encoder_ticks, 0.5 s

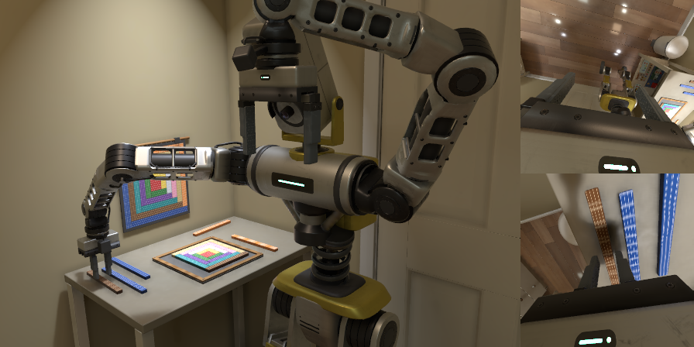R joints 99 31 125 78 -109 -54 -9, 273 -624 36, 0 0 -100, -100 2 0, 30. L joints 159 31 -124 85 -36 106 -137, 359 184 510, 0 0 -100, 0 -100 0, 110. Torso joints 470. Base. Camera 851 624 628, -70 -68 -22, -69 72 -3
3172,2398,3472,2937,809,1437,1943,30,3863,2405,634,3021,1640,3249,494,110,470,0,0,2048

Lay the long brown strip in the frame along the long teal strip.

3144,2408,3495,2921,823,1450,1939,30,3863,2405,634,3021,1640,3249,494,110,470,0,0,2048
